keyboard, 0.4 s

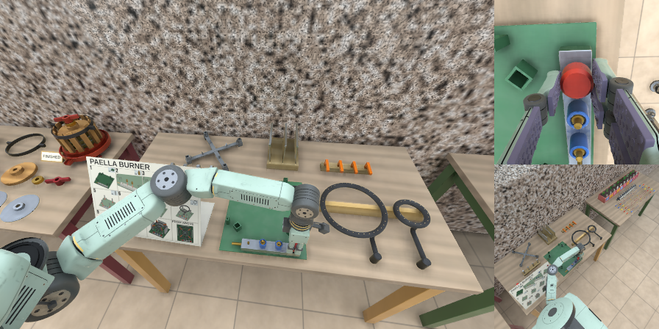R 135 720 321, 0 100 -1, -16 -1 -99, 30. Base. Camera 785, -2 72 70, 100 3 0

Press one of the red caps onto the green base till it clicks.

> r3 x30
